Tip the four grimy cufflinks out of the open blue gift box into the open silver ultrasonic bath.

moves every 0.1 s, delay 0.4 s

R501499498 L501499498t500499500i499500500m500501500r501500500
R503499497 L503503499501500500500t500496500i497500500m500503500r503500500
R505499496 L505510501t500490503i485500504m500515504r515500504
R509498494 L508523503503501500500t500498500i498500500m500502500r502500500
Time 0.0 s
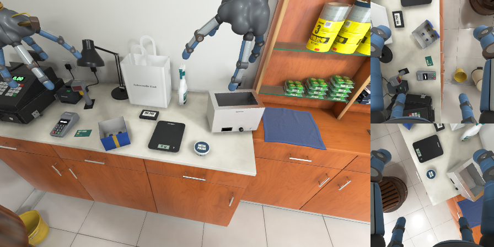C543 R529560387475592529595518526195t500390679i609500679m500609679r391500679e630537319 L384576398517597516552504415195t500610679i610500679m500390679r390500679e344542292

R513497492 L512536506505502500500t500495501i491500502m500509502r509500502e495524501
R516497490 L514545508506502500500t500484503i475500504m500525504r525500504e495529501
R520497488 L516548509507501500500t500499500i498500500m500502500r502500500e495532500
R523497487 L516549509507501500500t500508497i512500496m500488496r488500496e496535501
R525496485 L515549508507502500500e497535501
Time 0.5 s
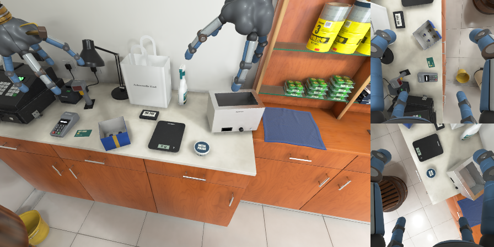C543 R533559385475592529595518526195t500390679i609500679m500609679r391500679e633538317 L388589401517596520551509414180t500601680i599500681m500401681r401500681e342549292

R526496484 L515549509507502500500i509500497m500491497r491500497e498537501
R526495485 L515549509508502500500t500501500e500538501
R526496485 L514550510508502500500e501539500
R526496485 L513550510508502500500e502539499
R524496485 L513550510509502500500e503538498
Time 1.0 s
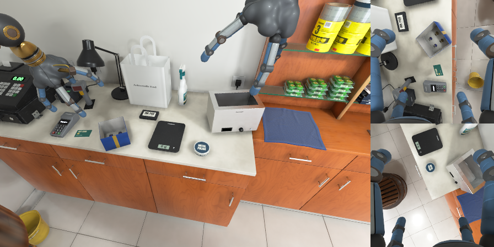C543 R545558378475592529595518527195t500390679i609500679m500609679r391500679e642540309 L395615407518594531549519415189t500605679i604500679m500396679r396500679e340568291

R523497486 L513550510509502500500e505538499
R520496488 L512546510509502500500e506538498
R517497490 L509541510508502500500e507536498
R513498492 L506532508506501500500e507529499
R509498494 L504520505504501500500e505517500
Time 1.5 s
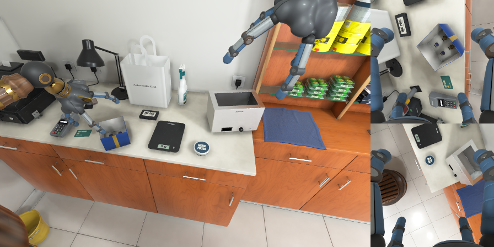C543 R558556371475592529595518527195t500390679i609500679m500609679r391500679e651542300 L403642414520588544545531416190t500605679i604500679m500396679r396500679e341588290

R505499496 L502510501
hold
hold
hold
hold
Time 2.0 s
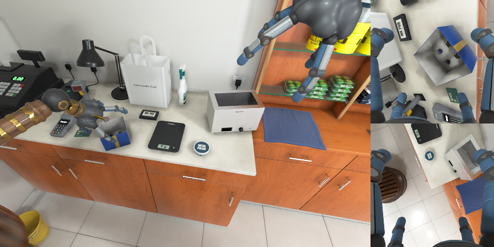C543 R563555368475592529595518527195t500390679i609500679m500609679r391500679e654543296 L406658418521583551543539418190t500605679i604500679m500396679r396500679e344600289

hold
R502499498 L501498499
R503499497 L501497498
hold
R502499497
hold
L501499499
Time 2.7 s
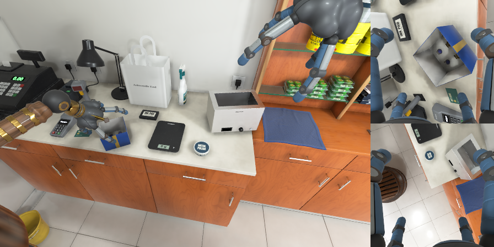C543 R564555368475592529595518526195t500390679i609500679m500609679r391500679e654543296 L406657418521583551543539418190t500605679i604500679m500396679r396500679e344600289

L501500500t500496500i497500500m500503500r503500500
L501504504t500490500i491500500m500509500r509500500
L501510508499500501500t500488500i488500500m500512500r512500500
L502521511496500502500t500491500i488500500m500512500r512500500
L502531512495500502500t500495500i495500500m500505500r505500500e511505524
L501535509497499502500t500496500i496500500m500505500r504500500e510510517
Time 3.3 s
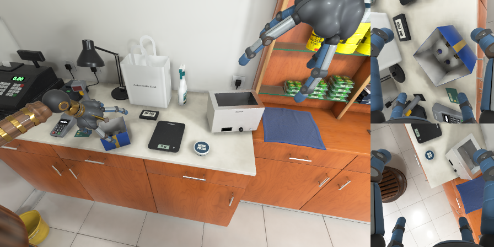C543 R564555368475592529595518526195t500390679i609500679m500609679r391500679e655543296 L406658419521583551543539419185t500602679i602500679m500398679r398500679e344601289

L500532504499499501500t500503501i493500501m500507501r507500501e509515508
L501526500t500491501i475500500m500525500r525500500e507514503
L501520498t500499499i499500500m500499500r501500500
L501513498t500498498i507500499m500493499r493500499
L501510498t500502499i510500499m500488499r489500499
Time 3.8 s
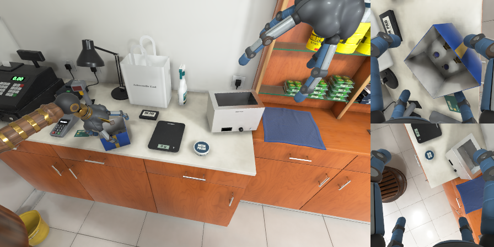C543 R564555368475592529595518526195t500390679i609500679m500609679r391500679e654543295 L406673424519587546542535416159t500589679i589500679m500411679r411500679e348605297

Li505500500m500496500r495500500
Li501500500m500499500
hold
Lr501500500
Lt500496500i497500500m500503500r502500500
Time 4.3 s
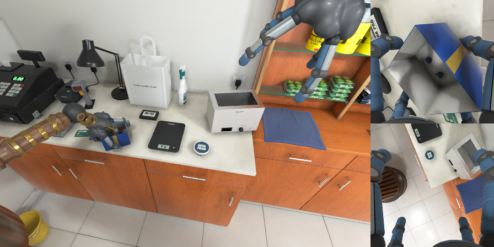C543 R564555368475592529595518526195t500390679i609500679m500609679r391500679e655543295 L406682424519587546542535416156t500588679i588500679m500412679r413500679e350610297

L501499499t500495500i495500500m500505500r504500500
Li495500500m500505500r504500500
Lt500498500i495500500m500505500r505500500
Lt500499500i495500500m500505500r505500500
Lt500498500i495500500m500505500r505500500
Lt500497500i495500500m500505500r505500500
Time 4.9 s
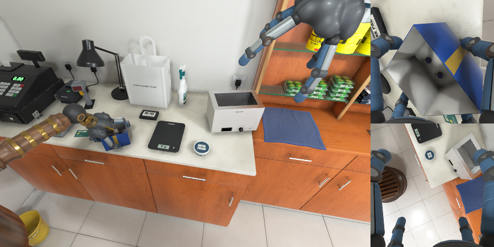C543 R564555368475592529595518526195t500390679i609500679m500609679r391500679e655543295 L406682424519587546542535417146t500583679i583500679m500418679r416500679e350610297

Lt500497500i499500500m500505500r505500500
Lt500497500m500501500r500501500
Lt500496500i492500500m500507500r507500500
Lt500491500i483500499m500515499r515500499
Lt500486499i477500498m500523498r523500498
hold
L501495499t500487500m500520499r521500499
L501490499
L503482499i479499499
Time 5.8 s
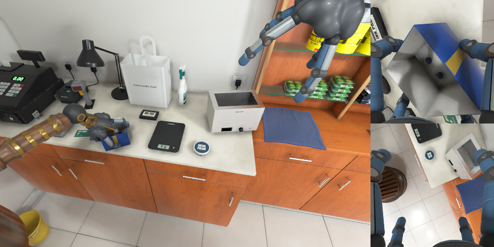C543 R564555368475592529595518526195t500390679i609500679m500609679r391500679e655543295 L406682424519587546542535416136t500579679i577500678m500424679r422500679e350610297

L505476500500501501500
L508471501501503502500e498482511
L511469502501505503500e498478513
L511474502501506503500
L509482501501505503500
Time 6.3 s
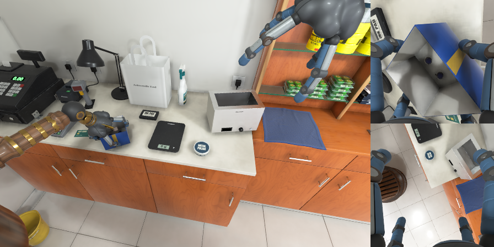C543 R564555368475592529595518526195t500390679i609500679m500609679r391500679e655543295 L406677424518587546542535416135t500579679i576501678m500424679r422501679e349607298

L505491500500503502500
hold
L501498499
hold
hold
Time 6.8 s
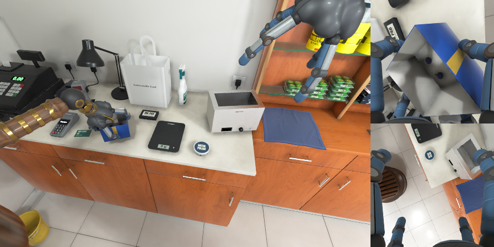C543 R564555368475592529595518526195t500390679i609500679m500609679r391500679e654543295 L411665426518587545533538414135t500579679i576500679m499424679r422501679e348599302

hold
L504493500501503502500
L509486501501506504500
L515479503502510507500i480500499m502520499r521498499
L519475504502513509500e505475521
L522475505502515510500e508473525
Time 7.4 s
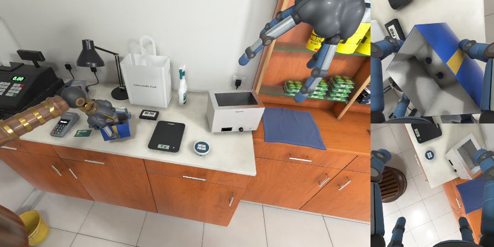C543 R564555368475592529595518526195t500390679i609500679m500609679r391500679e655543295 L411664426518587545532538413135t500579679i576500679m499424679r422501679e348598303

L523476505503516511500e509476523
L524477505503516511500e512477525
L524478506502515510500e513477525
L526479506502515510500e514478524
L528478507503515511500e517477526
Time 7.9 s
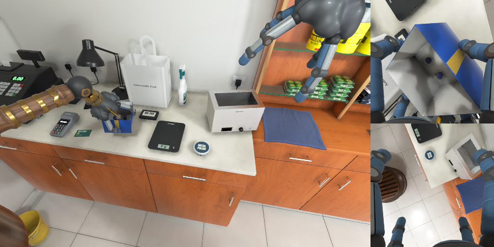C543 R564555368475592529595518526195t500390679i609500679m500609679r391500679e654543295 L420653429514588545505544411135t500579679i577501679m501424679r423500679e351585312

L530479508503515511500m500520499r520500499e519479526
L531481508502515510500e521480527
L532481508502515510500
L533482508502515511500
L534481509503516511500
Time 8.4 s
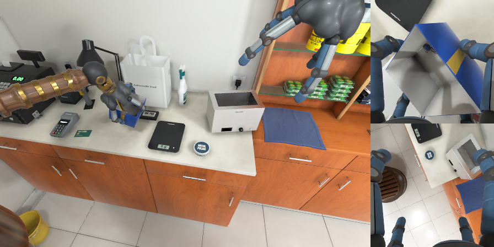C543 R564555367475592529595518526195t500390679i609500679m500609679r391500679e655543295 L434642433509589545469546417135t500579679i577501679m501424679r423500679e358573325

L535484508503516510500e527482524
L536484509503515510500i479498498
L538485509502515510500
L539487509502515510500
L539487510502515510500e536487523
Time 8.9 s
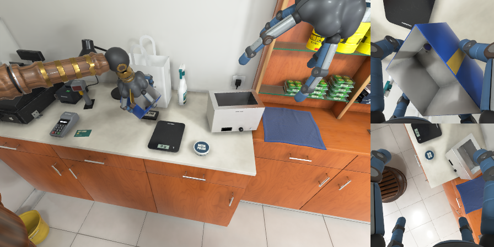C543 R564555367475592529595518526195t500390679i609500679m500609679r391500679e654543295 L452633438505588547437539433135t500579679i577501679m500424679r423500679e371561338

L539488511503515511500e538486522
L540488510503516511500e539490521
L541489510503516510500e539492519
L541491511502515509500e541494518
R499499498 L542491511502515510500e543495517
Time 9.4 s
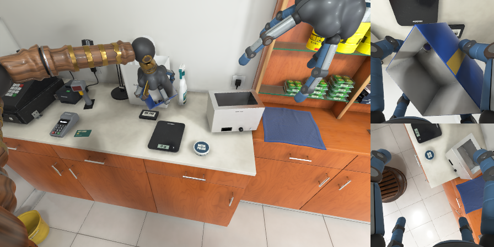C543 R564555367475592529595518526195t500390679i609500679m500609679r391500679e654543295 L474625446501587549412525459135t500579679i577501679m500424679r423500679e389553350

L542492511503516510500e544496516
L542493511503516510500
L542494511503515510500
L543494511503515509500
L544496512503516509500e547502509
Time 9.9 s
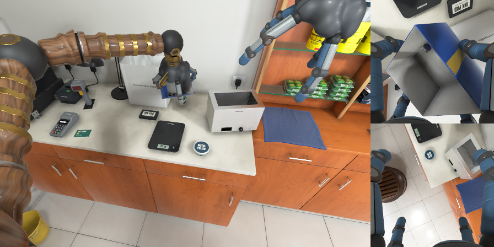C543 R564555367475592529595518526195t500390679i609500679m500609679r391500679e654543295 L495621452500585552401509486135t500579679i577501679m500424679r423500679e410548359

L544497512503516510500
L543497511503516510500
L543498511503516510500
L542499512504515510500e550509501
L543500512504515509500e552510499
